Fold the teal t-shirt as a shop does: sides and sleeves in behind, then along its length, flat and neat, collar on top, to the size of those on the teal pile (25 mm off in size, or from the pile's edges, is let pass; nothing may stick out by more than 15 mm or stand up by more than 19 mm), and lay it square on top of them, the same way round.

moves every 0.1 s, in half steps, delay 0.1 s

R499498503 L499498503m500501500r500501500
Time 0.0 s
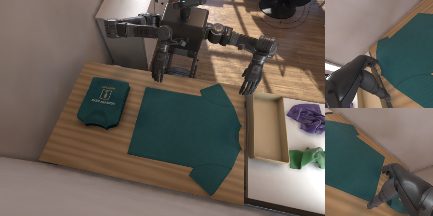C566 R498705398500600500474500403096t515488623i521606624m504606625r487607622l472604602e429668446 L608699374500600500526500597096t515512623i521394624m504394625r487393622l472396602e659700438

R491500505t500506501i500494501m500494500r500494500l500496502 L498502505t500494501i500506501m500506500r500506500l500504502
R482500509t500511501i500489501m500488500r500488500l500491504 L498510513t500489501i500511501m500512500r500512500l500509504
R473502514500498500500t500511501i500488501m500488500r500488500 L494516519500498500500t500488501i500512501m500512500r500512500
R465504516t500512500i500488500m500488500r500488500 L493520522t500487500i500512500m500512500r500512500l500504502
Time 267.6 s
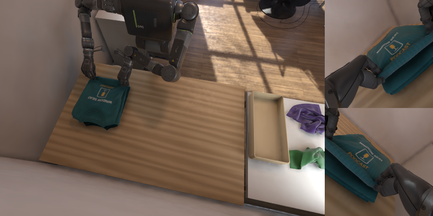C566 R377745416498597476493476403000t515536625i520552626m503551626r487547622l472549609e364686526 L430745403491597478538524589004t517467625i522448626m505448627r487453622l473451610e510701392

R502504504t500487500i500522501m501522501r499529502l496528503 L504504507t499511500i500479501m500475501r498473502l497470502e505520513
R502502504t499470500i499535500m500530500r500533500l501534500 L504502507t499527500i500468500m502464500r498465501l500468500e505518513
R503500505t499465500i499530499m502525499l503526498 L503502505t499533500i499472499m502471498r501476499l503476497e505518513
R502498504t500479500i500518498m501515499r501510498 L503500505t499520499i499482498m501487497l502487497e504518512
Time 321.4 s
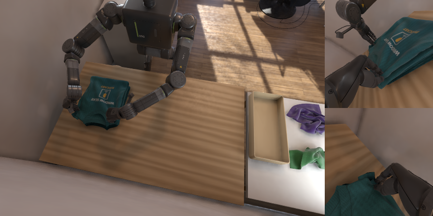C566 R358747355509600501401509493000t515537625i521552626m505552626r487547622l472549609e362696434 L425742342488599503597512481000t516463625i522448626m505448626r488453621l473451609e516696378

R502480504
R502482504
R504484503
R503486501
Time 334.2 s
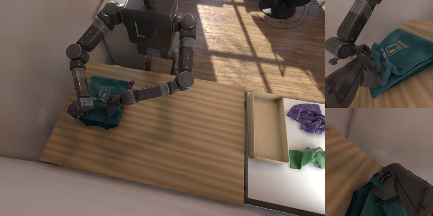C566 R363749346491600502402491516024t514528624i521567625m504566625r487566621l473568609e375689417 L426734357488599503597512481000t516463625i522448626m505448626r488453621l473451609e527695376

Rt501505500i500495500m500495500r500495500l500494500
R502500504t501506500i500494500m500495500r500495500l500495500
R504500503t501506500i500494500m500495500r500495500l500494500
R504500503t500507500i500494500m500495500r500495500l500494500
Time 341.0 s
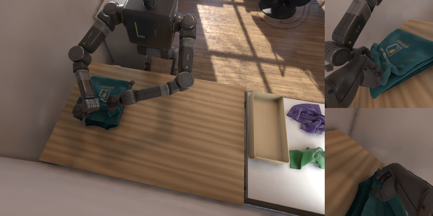C566 R371748344491600502402490516029t515525624i521570625m504568625r488567622l472568609e379689414 L426734357488599503597512481000t516463625i522448626m505448626r488453621l473451609e527695376

R501496502t500501500i500498500m500500501
Rt500501500i500499500m500501501r500498500l500499500
Rt500506499i500497499m499500500r500495500l500495500
Rt500509498i500496499m500498499
hold
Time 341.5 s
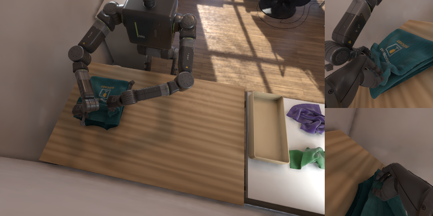C566 R371748344491600502402490516026t515527624i521567625m504568625r488566622l472568609e379689414 L426734357488599503597512481000t516463625i522448626m505448626r488453621l473451609e527695376

Rt500503500
Rt500493502i500503501m500501501r500505500l500505500
R503496501t500490502i500506501m500504501r500507500l500507500
R502488499t500490501i500507501m500505501r500508500l500508500
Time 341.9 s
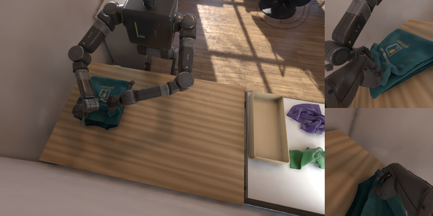C566 R371748344491600502402490516018t515532623i521565625m504566625r488564622l472566609e379689414 L426734357488599503597512481000t516463625i522448626m505448626r488453621l473451609e527695376

R502478499i500504500m500504500
R500472500
R497470499
R494468501500496500500
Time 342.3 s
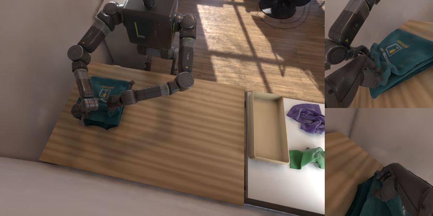C566 R371745344491600502402490516033t515523624i521571625m504571625r488572622l472574609e379687414 L426734357488599503597512481000t516463625i522448626m505448626r488453621l473451609e527695376

R492468506499494498500
R488468511499492494500
R482468517499490494500
R475468522499488494500
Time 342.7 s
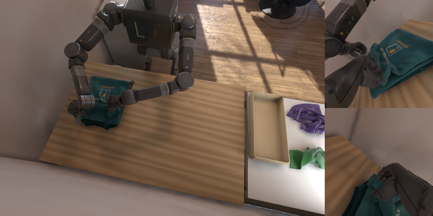C566 R369739344492600501401492512034t515523624i521571625m504571625r488572622l472574609e375684416 L426734357488599503597512481000t516463625i522448626m505448626r488453621l473451609e527695376

R471470527500486491500
R468474528500488491500
R468480528501488493500
R471484527501488493500
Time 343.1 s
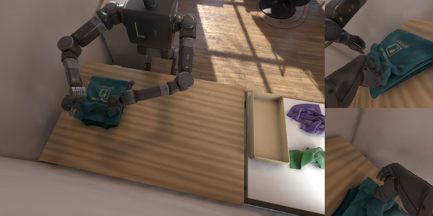C566 R362733350498600500400498503034t515523624i521571625m504571625r488572622l472574609e365681424 L426734357488599503597512481000t516463625i522448626m505448626r488453621l473451609e527695376

R474488527501490493500
R477492526499490494500
R478494527499492494500
R480494526501492493500
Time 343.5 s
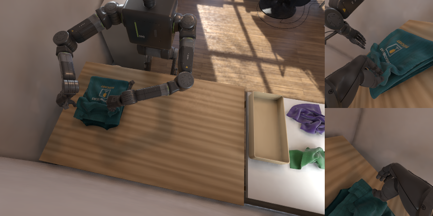C566 R356731355503600501400503494034t515523624i521571625m504571625r488572622l472574609e358679433 L426734357488599503597512481000t516463625i522448626m505448626r488453621l473451609e527695376

R482494525501492493500
R484496522500494496500
R487496518500496496500
hold
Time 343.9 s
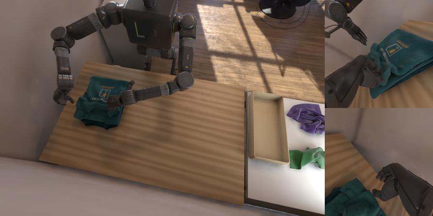C566 R352730360508600501401508489034t515523624i521571625m504571625r488572622l472574609e354679440 L426734357488599503597512481000t516463625i522448626m505448626r488453621l473451609e527695376

R500496504
hold
hold
R507500505t500498500i500502500m500502500r500502500l500502500
R513502507501502497500
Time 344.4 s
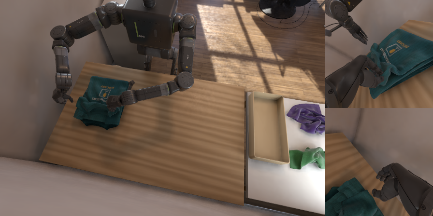C566 R351730361509600501401509488034t515523624i521571625m504571625r488572622l472574609e353678441 L426734357488599503597512481000t516463625i522448626m505448626r488453621l473451609e527695376

R516506509502502495500t500498500
R519506510501502493500
R520510512501502493500
R519512510500502491500
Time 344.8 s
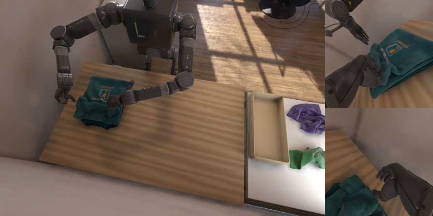C566 R354732363513599502401513490037t515521624i521573625m504573625r488574622l472576609e353679442 L426734357488599503597512481000t516463625i522448626m505448626r488453621l473451609e527695376

R518514509502502490500
R515516508502502490500
R513518507
R510518506500502496500
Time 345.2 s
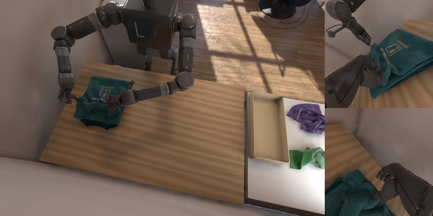C566 R358735364519598502402520491038t515521624i521573625m504573625r488574622l472576609e352681443 L426734357488599503597512481000t516463625i522448626m505448626r488453621l473451609e527695376

R509518504
R506518503500500500500
R505520502
R505520502
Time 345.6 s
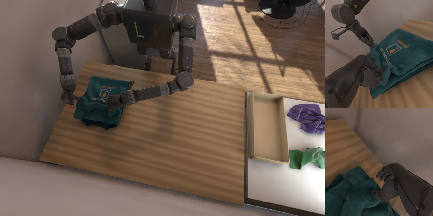C566 R359740365521598502403521492038t515521624i521573625m504573625r488574622l472576609e353682443 L426734357488599503597512481000t516463625i522448626m505448626r488453621l473451609e527695376

R504516503
R502512504
R501506502
hold
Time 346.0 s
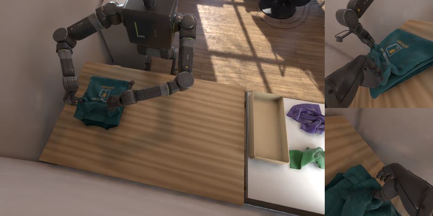C566 R359744365521598502403521492038t515521624i521573625m504573625r488574622l472576609e353684443 L426734357488599503597512481000t516463625i522448626m505448626r488453621l473451609e527695376

hold
hold
R505498502t500505500i500495500m500495500r500494500l500495500
hold
R505496502t500505500i500495500m500495500r500494500l500495500
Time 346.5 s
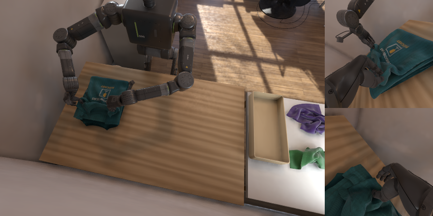C566 R360745365521598502403521492036t515521624i521572625m504572625r488573622l472575609e353684443 L426734357488599503597512481000t516463625i522448626m505448626r488453621l473451609e527695376

R505496502t500504500i500495500m500495500r500494500l500495500
R505496502t500504500i500495500m500495500r500494500l500495500
R505498502t500504500i500495500m500495500r500494500l501495500
R505498502t500504500i500495500m500495500r500494500l501495500
